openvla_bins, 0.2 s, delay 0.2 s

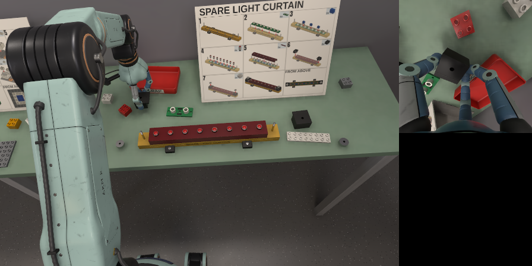R -197 -137 899, 7 52 85, -3 -85 53, 29, tips 0 -56 147, 5 3 147, -5 3 147. Base. Camera 722, -7 -52 -85

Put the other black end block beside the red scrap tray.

129 133 136 126 129 128 55 128 128 128 128 128 128 128 128 128 128 128 128
